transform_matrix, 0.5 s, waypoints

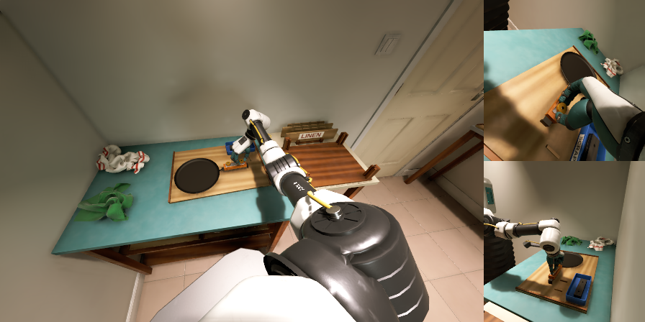R 507 -407 874, 0 0 -100, 20 98 0, 21, tips 16 28 124, 23 64 124, 6 64 124, -10 40 64, -21 39 58. Base. Head -38 47. Camera 62 -55 1493, 53 -42 -74, -62 -79 1
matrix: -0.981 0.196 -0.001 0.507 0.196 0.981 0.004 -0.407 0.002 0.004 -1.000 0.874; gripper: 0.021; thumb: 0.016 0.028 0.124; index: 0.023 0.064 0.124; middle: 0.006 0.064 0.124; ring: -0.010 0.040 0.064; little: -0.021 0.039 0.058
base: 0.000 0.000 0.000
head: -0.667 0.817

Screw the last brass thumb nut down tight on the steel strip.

matrix: -0.980 0.200 0.000 0.508 0.200 0.980 0.001 -0.407 0.000 0.001 -1.000 0.874; gripper: 0.004; thumb: 0.016 0.044 0.120; index: 0.023 0.058 0.123; middle: 0.006 0.059 0.122; ring: -0.010 0.040 0.059; little: -0.021 0.040 0.054
base: 0.000 0.000 0.001
head: -0.665 0.816
